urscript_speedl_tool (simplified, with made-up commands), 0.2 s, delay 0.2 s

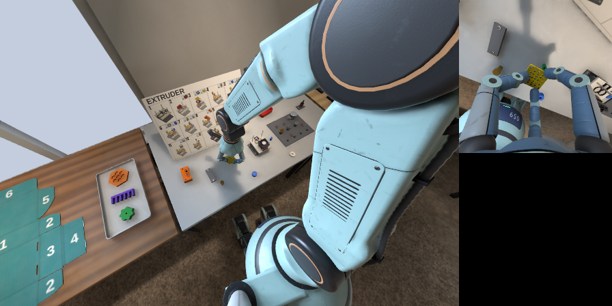R 5 581 299, -2 100 0, 87 1 50, 32, tips 0 -20 145, 23 11 146, -23 11 146. Base. Head -17 61. Camera 1450, 0 88 48, 100 0 0

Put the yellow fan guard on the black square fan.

speedl(in_tool([-0.008, 0.270, -0.049, 0.00, 0.00, 0.00]), a=5)
rq_move(224)
set_thumb([0.000, 0.000, 0.000])
set_index([0.000, 0.000, 0.000])
set_middle([0.000, 0.000, 0.000])
set_base([0.000, 0.000, 0.00])
set_head([0.00, 0.00])
